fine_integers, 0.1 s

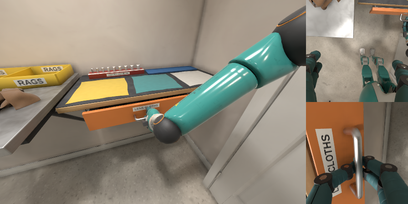R 557 -121 747, 85 -1 -52, -52 0 -85, 0, tips 0 -3 143, 12 2 144, -12 1 145. L 426 224 1142, -1 0 -100, 0 -100 0, 126, tips 0 75 145, 12 -74 147, -12 -74 147. Base. Head -18 32. Camera 194 -28 1064, 81 -26 -53, -31 -95 0
55737,-12109,74650,-16016,16055,-9126,0,0,-323,14254,1152,201,14400,-1151,84,14480,42561,22444,114211,31379,0,-80,12610,0,7514,14544,1152,-7404,14656,-1152,-7404,14655,0,0,0,-3125,5599

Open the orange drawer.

55556,-12014,74660,-16036,16047,-9103,0,0,1408,13185,1152,-1057,13682,-1151,-1445,13591,42530,22447,114221,31379,-1,-75,12610,0,7514,14544,1152,-7404,14656,-1151,-7404,14655,24,-8,1,-3143,5595
